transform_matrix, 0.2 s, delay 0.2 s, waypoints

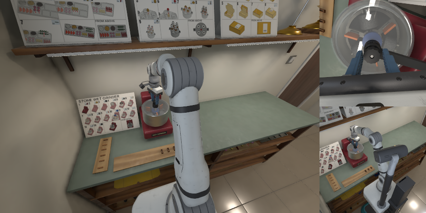R 617 -10 276, 0 0 -100, 93 37 0, 40. Base. Camera 7 127 731, 75 -21 -63, -27 -96 0
matrix: -0.374 0.927 0.001 0.617 0.927 0.374 0.002 -0.010 0.002 0.002 -1.000 0.276; gripper: 0.040
base: 0.000 0.000 0.000

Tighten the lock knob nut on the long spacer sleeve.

matrix: 0.258 0.966 0.000 0.617 0.966 -0.258 0.002 -0.011 0.002 -0.001 -1.000 0.276; gripper: 0.020
base: 0.000 0.000 -0.001
